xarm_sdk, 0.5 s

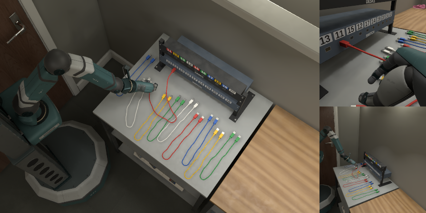R 599 -225 866, 58 25 -77, 41 -91 2, 11, tips 15 28 125, 15 66 126, 7 43 74. Base. Camera 111 -866 2480, 25 29 -92, 75 -67 -1
arm.set_servo_cartesian([599.5, -224.7, 866.4, 178.8, -39.3, 25.0])
arm.set_gripper_position(101)
arm.move_thumb(15.4, 28.1, 124.7)
arm.move_index(15.2, 65.8, 125.7)
arm.move_middle(6.6, 43.3, 73.8)
base.move(0.0, 0.0, 0.0)

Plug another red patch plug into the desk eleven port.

arm.set_servo_cartesian([576.2, -211.0, 843.4, 179.7, -34.1, 27.7])
arm.set_gripper_position(104)
arm.move_thumb(15.6, 28.2, 124.8)
arm.move_index(15.0, 65.5, 125.7)
arm.move_middle(6.5, 43.9, 73.4)
